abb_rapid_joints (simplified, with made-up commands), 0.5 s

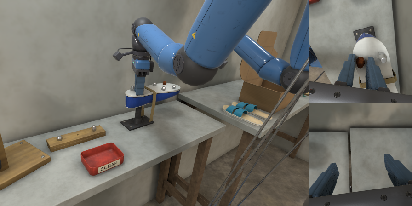R joints 25 -10 122 0 -84 156, 432 -383 193, 43 -21 -88, -7 -98 20, 94. L joints -25 23 82 0 -105 -101, 524 9 164, -1 0 -100, 81 -59 0, 26. Torso joints 760. Camera 36 544 431, 55 -73 -40, -77 -64 10
T_ROB_R: MoveAbsJ [25.3,-9.7,122.4,-0.2,-84.0,155.8], v10, fine, tool0;
T_ROB_R: g_MoveTo 94.0;
T_ROB_L: MoveAbsJ [-24.8,22.6,81.8,0.3,-104.8,-101.5], v10, fine, tool0;
T_ROB_L: g_MoveTo 25.6;
Set_torso [760.2];

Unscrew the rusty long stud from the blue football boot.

T_ROB_L: MoveAbsJ [-24.9,22.7,81.6,0.0,-104.8,-133.9], v10, fine, tool0;
